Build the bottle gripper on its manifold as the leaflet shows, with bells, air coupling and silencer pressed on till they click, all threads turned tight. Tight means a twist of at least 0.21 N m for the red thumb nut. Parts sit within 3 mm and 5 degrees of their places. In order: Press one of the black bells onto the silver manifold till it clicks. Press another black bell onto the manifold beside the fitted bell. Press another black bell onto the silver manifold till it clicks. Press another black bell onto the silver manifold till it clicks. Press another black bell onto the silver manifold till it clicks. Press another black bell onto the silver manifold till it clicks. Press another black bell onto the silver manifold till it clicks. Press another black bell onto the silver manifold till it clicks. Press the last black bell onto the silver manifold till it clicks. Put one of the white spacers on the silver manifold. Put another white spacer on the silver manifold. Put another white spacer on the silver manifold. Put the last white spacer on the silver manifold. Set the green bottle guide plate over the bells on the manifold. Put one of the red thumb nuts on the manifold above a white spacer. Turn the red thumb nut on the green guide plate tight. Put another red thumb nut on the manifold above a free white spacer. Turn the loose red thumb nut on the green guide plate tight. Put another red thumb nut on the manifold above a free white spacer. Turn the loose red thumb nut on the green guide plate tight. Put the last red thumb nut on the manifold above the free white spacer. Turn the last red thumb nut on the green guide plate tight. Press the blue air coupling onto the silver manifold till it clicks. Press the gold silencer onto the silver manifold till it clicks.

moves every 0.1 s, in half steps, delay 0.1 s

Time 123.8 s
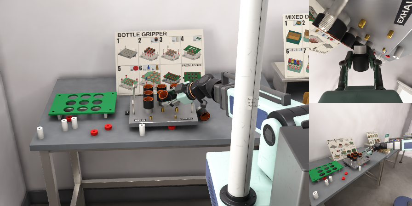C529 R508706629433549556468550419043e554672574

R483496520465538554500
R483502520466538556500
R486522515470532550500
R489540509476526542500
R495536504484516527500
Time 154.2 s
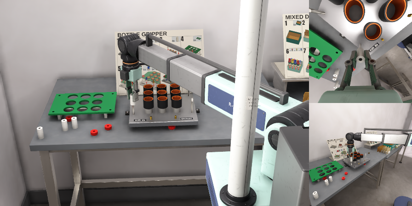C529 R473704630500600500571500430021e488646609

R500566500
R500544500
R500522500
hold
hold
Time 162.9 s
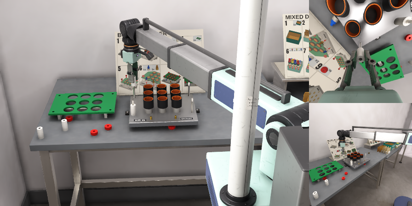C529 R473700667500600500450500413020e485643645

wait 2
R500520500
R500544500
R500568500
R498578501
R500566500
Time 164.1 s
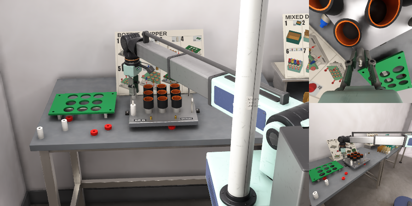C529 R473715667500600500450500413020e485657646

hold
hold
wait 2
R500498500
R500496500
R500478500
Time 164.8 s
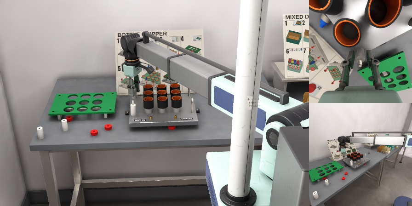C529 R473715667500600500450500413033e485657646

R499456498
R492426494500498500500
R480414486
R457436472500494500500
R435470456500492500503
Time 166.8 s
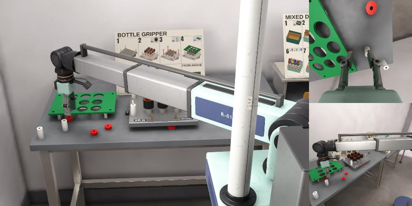C529 R408713623501600500473500404039e426655607

R481504487
hold
hold
hold
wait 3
R500516500
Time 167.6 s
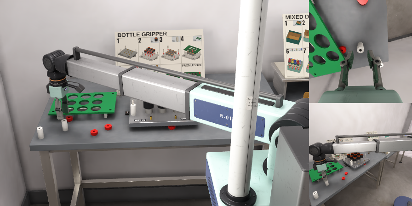C529 R402714620500600500475500403039e422656604

R500534500
R500552500
R500556500
R500546500
R500532500
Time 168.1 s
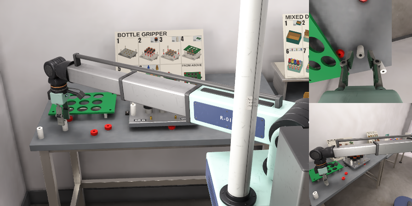C529 R402722620500600500475500403039e422662604

hold
R500506500
hold
R500502500500500500470
hold
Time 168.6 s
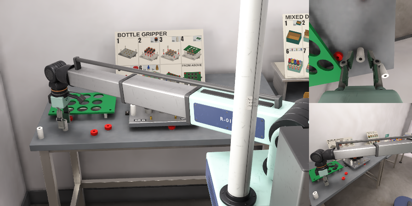C529 R402725620500600500475500403039e422666604

hold
hold
hold
hold
R500486500
R500460500
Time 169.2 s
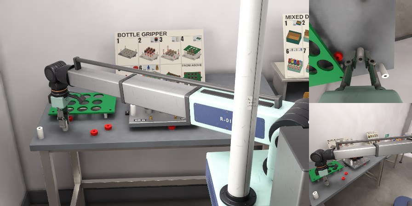C529 R402725620500600500475500403020e422666604

R500426500500502500500
R502398499
R510388499500504500500
R523390502500506500500
R544406504500508500500
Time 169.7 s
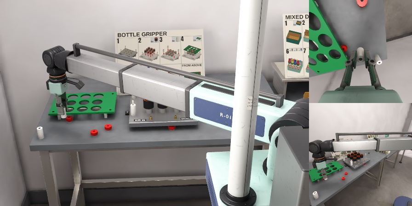C529 R403707620500600500473500404020e422652604

R565430507500510500500
R587456509500512500500
R607476510500512500500
R621490511500514500500
R630496512500514500500
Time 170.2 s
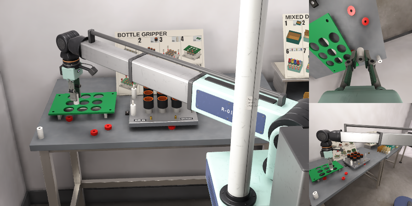C529 R420695621500600500466500406020e436639604

R632498512500514500500
R634498510500514497500
R634498510500514497500
R635498512502514499500
R635498512500514500500
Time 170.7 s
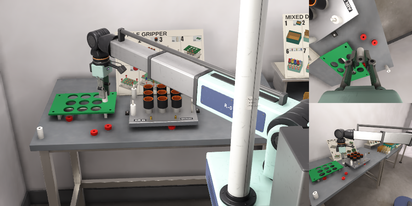C529 R449695623500600500456500410020e463639605

R635498512500514500500
R632500512499514498500
R634500513499514498500
R634500513500514500500
R634498510500516500500
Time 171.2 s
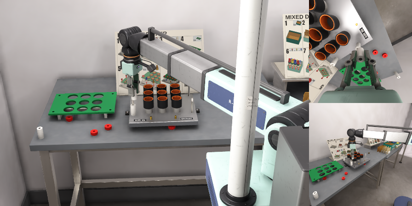C529 R478695626500600500446499416020e490639605

R634498510502516499500
R634498510500514497500
R634500513500514497500
R634500513500514500500
R635500512500514500500
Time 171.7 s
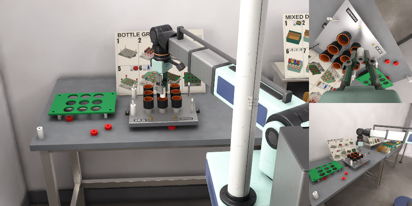C529 R507694628500600500437500422020e516639606

R634498510500514500500
R620504510500512497500
R592516508500510497500
R558522505
R528516502500504500500
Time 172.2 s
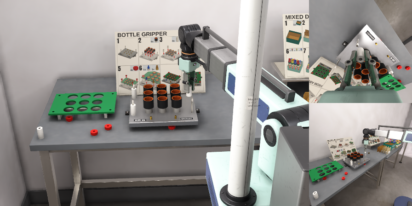C529 R532696630500600500430500428020e539639606

hold
hold
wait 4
R500506503
R500512503
R500516503
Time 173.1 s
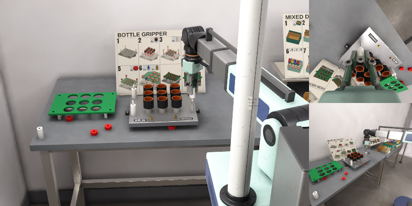C529 R534697630500600500430500429020e542641606

R500516500
hold
R500506500
hold
hold
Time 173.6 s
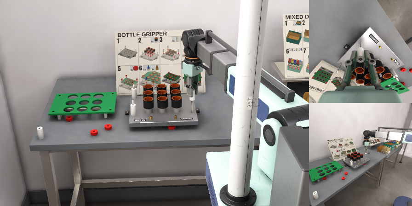C529 R534700630500600500430500429020e542644607

R500522500
R500544500
R500568500
R498576501
R498566501
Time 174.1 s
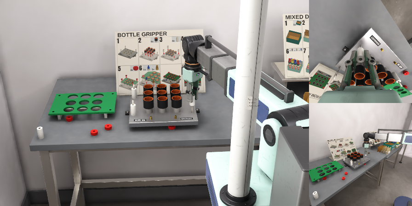C529 R534708630500600500430500429020e542649607

R500544500
R500522500
hold
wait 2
R500502500500500500514
hold
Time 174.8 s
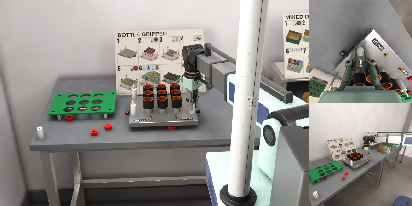C529 R534715630500600500430500429020e542657607

hold
hold
hold
hold
R500488500
R500466500
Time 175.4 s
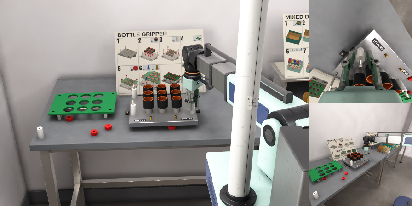C529 R534715630500600500430500429034e542657607

R500436500500496500500
R500408500500492500500
R486400499500478500500
R459414493500456500500
R431444488500438500500
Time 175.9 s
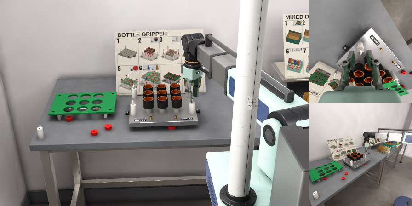C529 R534702630500600500433500426034e542645607

R412472484500430500500
R400492483500426500500
R391504481500420500500
R382510481500416500500
R379512480500414500500
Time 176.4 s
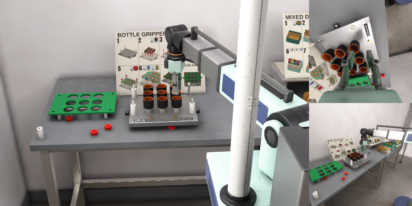C529 R516695627500600500478500402034e526639605

R378512479500414500500
R378512479500412500500
R378512479498412501503
R379512480498414501500
R379512480498414501500
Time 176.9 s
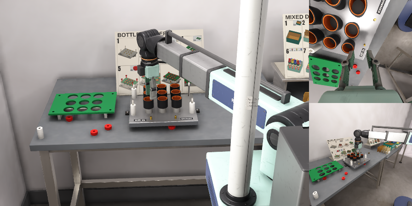C529 R489697623500600500542500409034e503641602

R380512478500414500500
R380512478500412500500
R380512478500412500500
R378512479498414501500
R378512479498414501500
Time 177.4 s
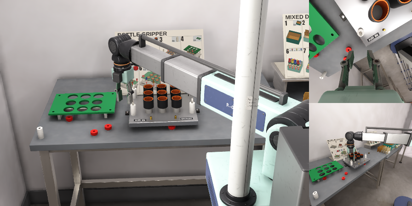C529 R463700619501600500588499453037e479644600

R378512479500414503500
R378510479501412502500
R379510480500412500500
R379512480500412500500
R378512479500414500500
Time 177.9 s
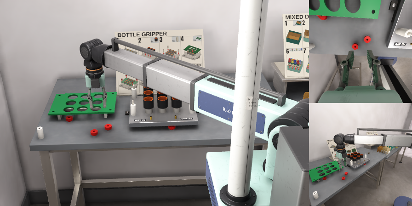C529 R437702615500600500599500516037e455646597

R380512478498414501500
R380512478498414501500
R378512479498412501500
R379512480500414500503
R382512481501416502500
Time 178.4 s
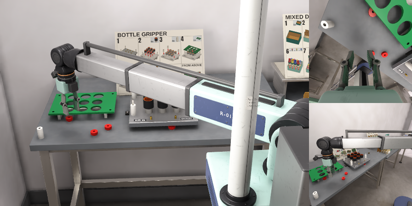C529 R411705610500600500569500573037e430648595

R391514481501420502500
R402516482500426500500
R417524484500436500500
R436540487500446500500
R459544493500460500500
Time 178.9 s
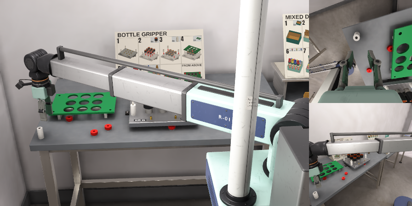C529 R388708607500600500517500599040e408651593

R479530497
hold
hold
R500500500
hold
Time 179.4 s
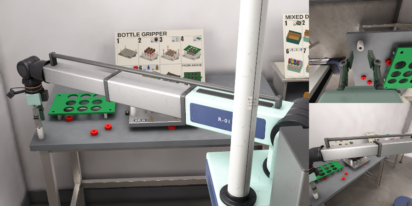C529 R382714606500600500499500600040e403656592

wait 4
R500516500
R500534500
R500552500
R500558500
R500548500
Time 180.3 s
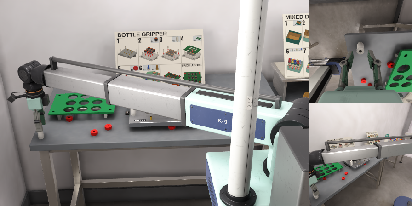C529 R382720606501600500500500600040e403660592

R500532500
R500514500
R500504500498500501470
hold
hold
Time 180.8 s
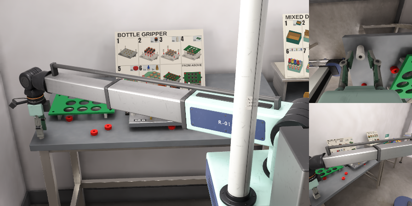C529 R382725606500600500500500600038e403666592

hold
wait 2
R501498502
R511484504500506500500
R526468512500514500500
R557460522500530500500
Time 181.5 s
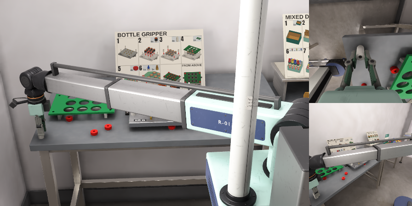C529 R383725606500600499500501600021e403666593

R584460535500544500500
R608466544500556500500
R617468549500562500500
R620468549502564499500
R618468551502564499500
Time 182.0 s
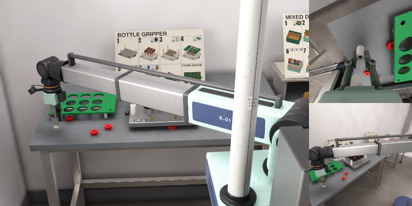C529 R400717613500600500532501595021e420658598

R618466551502564499500
R620468552500564500500
R621468551500566500500
R621468551500566500500
R620468549499564498500
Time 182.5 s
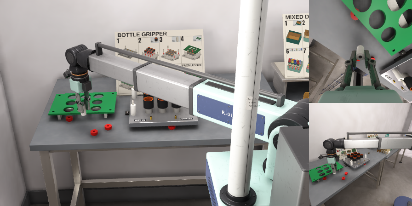C529 R426710624500600500573500569021e445652607

R618468551499564498500
R618468551500564500500
R620468549500564500500
R620468549502564499500
R620468549502564499500
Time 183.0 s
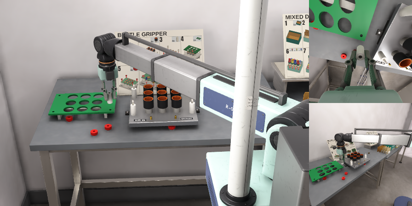C529 R452703635499600500596501527021e468646615

R618466551500564500500
R620466549500564500500
R621468551499564498500
R621470551499564498500
R620468552500564500500
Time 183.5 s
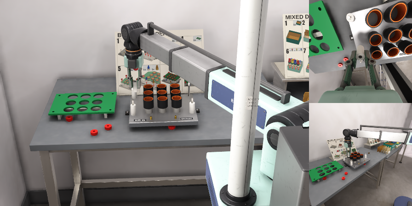C529 R478695645499600500598500479021e492640624

R618466551500564500500
R618466551502564499500
R620468549500564497500
R620470549502564499500
R617470549500564500500
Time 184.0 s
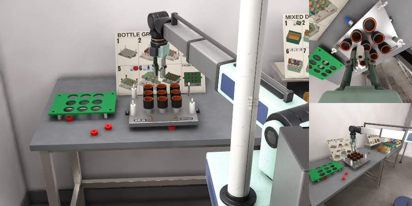C529 R504688656500600500577500436021e515633633

R608476544500560500500
R596486541499554498500
R580516534499550498500
R565546528500546500500
R541570517502534499500
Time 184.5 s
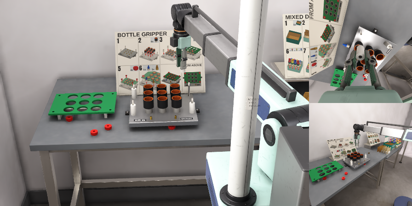C529 R527685665500600500542500409021e534630641

R521574508502520499500
R505554503
R500528500500504500500
hold
hold
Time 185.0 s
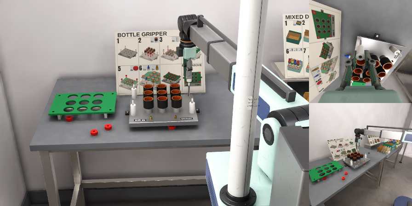C529 R532697667500600500527500404021e539641643

hold
hold
R500500500
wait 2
R500506500
R500512500
R500516500
R500514500
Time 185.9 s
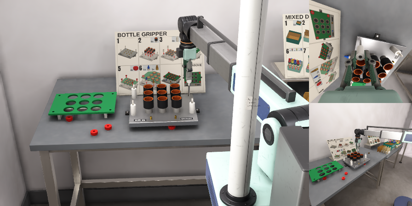C529 R532698667500600500526500404021e539642643

hold
R500504500
hold
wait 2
R500520500
R500544500
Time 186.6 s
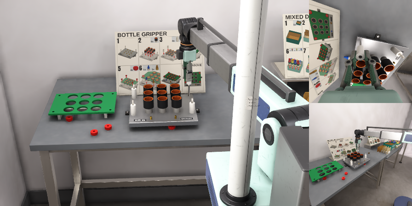C529 R532700667500600500526500404021e539644643

R500568500
R500578500
R500566500
R500544500
R500522500
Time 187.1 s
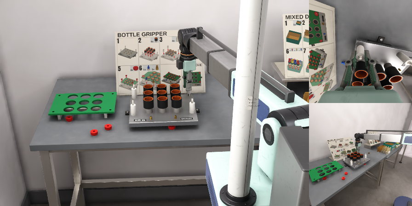C529 R532713667500600500526500404021e539655643

hold
hold
R500502500500500500513
hold
hold
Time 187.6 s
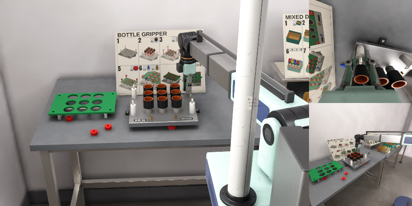C529 R532715667500600500526500404023e539657643

hold
R500496500
R500478500
R500454500
R500422500503496500500
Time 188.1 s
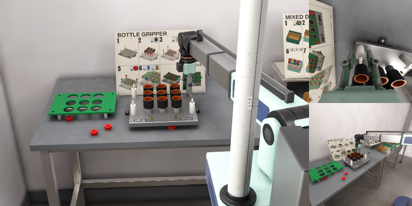C529 R532714667500600500526500404034e539656643

R496402498506488498500
R476408491514472495500
R450428482522454492500
R431460475529444488500
R418486470531438486500
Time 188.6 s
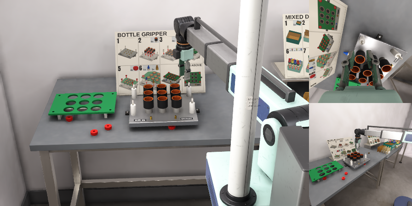C529 R527696666502600509544507410034e535641638

R407504467532436482500
R399512463534432478497
R391516460534430473497
R391516460533430468500
R391516460534432463500
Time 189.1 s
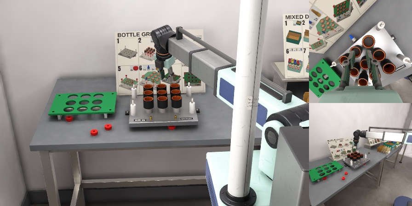C529 R506697658507593535583515446031e516644618

R391516460534434460500
R389518458534436457500
R389516458531438454500
R389516458530440450500
R389516458529442445500
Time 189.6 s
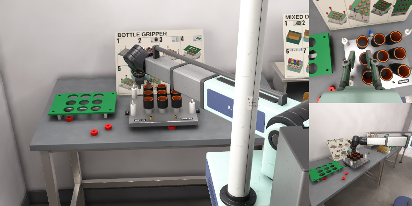C529 R483701650511579561599492493031e494654597

R389516458531446441500
R389516458530450440500
R389516458530454437500
R388516457530456434500
R388516457530460431497
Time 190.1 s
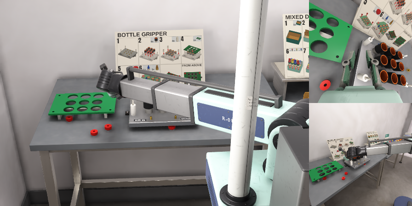C529 R459704641514557581582447523031e471667580

R389516458529464430500
R392516459526470429500
R396514460526476429500
R403516462524480434500
R413520467523484438500
